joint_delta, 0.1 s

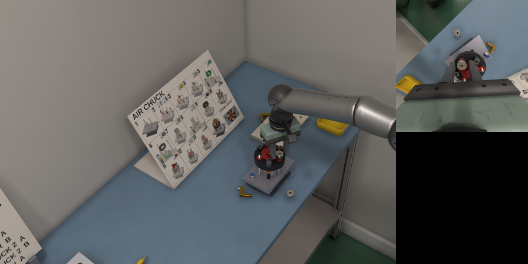R joints -9 29 8 79 -4 72 -151, 593 136 154, 0 0 -100, 21 98 0, 33. Torso joints 434. Base. Camera -197 790 1256, 64 -31 -70, -51 -85 -9

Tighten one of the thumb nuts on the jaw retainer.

R500500500500500500500480 B500500500
